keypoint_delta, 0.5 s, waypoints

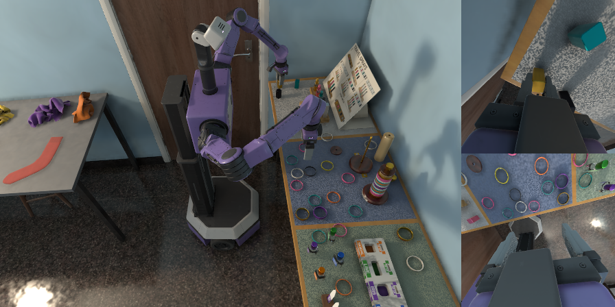R 221 949 804, 0 100 0, -5 0 -100, 94. L 206 1219 1583, 0 100 0, 40 0 -92, 25. Base. Camera 1263, -7 77 64, 100 9 0

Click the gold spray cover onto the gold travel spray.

R500500500 L533441487490499523512499478 B500500500
